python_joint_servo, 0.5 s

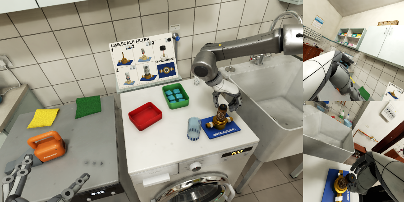R joints 117 15 -113 62 -56 105 -18, 569 34 142, 0 0 -100, -30 -95 0, 38, tips 14 24 134, 25 78 135, 7 78 135, -12 78 131. L joints -46 38 93 138 -106 49 -106, 258 571 338, 96 -6 -29, -18 -89 -41, 104, tips 9 10 133, 25 -112 135, 6 -113 135, -11 -113 131. Torso joints 640. Base. Camera 69 350 663, 75 0 -66, -10 -99 -10
right.servo_j([2.050, 0.261, -1.974, 1.081, -0.974, 1.828, -0.307])
right.gripper.move(0.038)
right.move_thumb(0.014, 0.024, 0.134)
right.move_index(0.025, 0.078, 0.135)
right.move_middle(0.007, 0.078, 0.135)
right.move_ring(-0.012, 0.078, 0.131)
left.servo_j([-0.804, 0.665, 1.630, 2.400, -1.847, 0.863, -1.854])
left.gripper.move(0.104)
left.move_thumb(0.009, 0.010, 0.133)
left.move_index(0.025, -0.112, 0.135)
left.move_middle(0.006, -0.113, 0.135)
left.move_ring(-0.011, -0.113, 0.131)
torso.move(0.640)
base.move(0.000, 0.000, 0.000)

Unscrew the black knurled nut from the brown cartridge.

right.servo_j([1.908, 0.358, -1.999, 0.971, -0.476, 1.767, 0.595])
left.servo_j([-0.804, 0.661, 1.628, 2.400, -1.844, 0.860, -1.859])
